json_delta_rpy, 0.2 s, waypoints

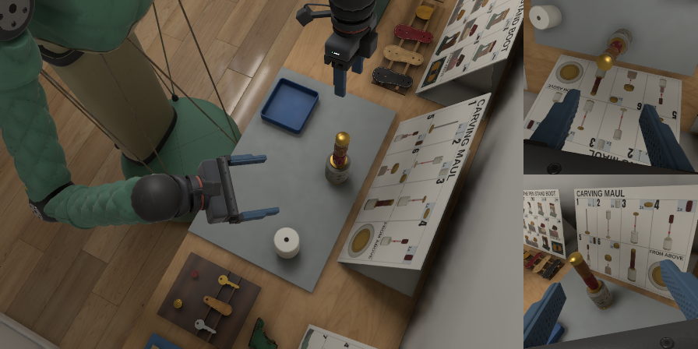R 611 -269 334, 69 61 -39, 63 -77 -9, 95. L 670 -21 387, 14 -20 -97, 10 98 -19, 60. Camera 808 -527 1213, -23 29 -93, 89 45 -8

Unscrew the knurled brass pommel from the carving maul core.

{"right": {"position": {"x": 10.4, "y": 56.5, "z": -86.7}, "rotation": {"roll": -5.3, "pitch": 2.1, "yaw": 4.9}, "grip": 0.84}, "left": {"position": {"x": 19.5, "y": -42.2, "z": -79.0}, "rotation": {"roll": 11.1, "pitch": 6.9, "yaw": -32.3}, "grip": 0.52}}
